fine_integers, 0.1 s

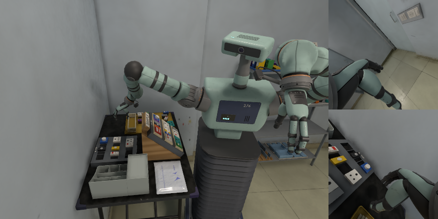R -63 -653 152, -4 -2 -100, 27 -96 1, 54, tips 13 6 104, 18 72 105, 4 73 105. L 533 -7 502, 0 0 -100, -100 0 0, 81, tips 13 10 103, 18 -89 104, 3 -90 105. Base. Camera 956 -258 783, -88 -10 -47, -12 99 1
-6335,-65251,15211,31017,4185,-663,5407,1281,583,10421,1793,7250,10541,377,7251,10532,53346,-679,50239,22195,-22202,-3,8060,1270,1030,10332,1783,-8902,10427,343,-8951,10525,0,0,0

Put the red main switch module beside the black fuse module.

-10968,-62239,17061,30891,4859,-1163,5360,1272,610,10422,1788,7229,10541,378,7269,10529,53351,-693,50225,22194,-22202,-3,8060,1270,1030,10332,1783,-8902,10427,343,-8951,10525,-1,18,1
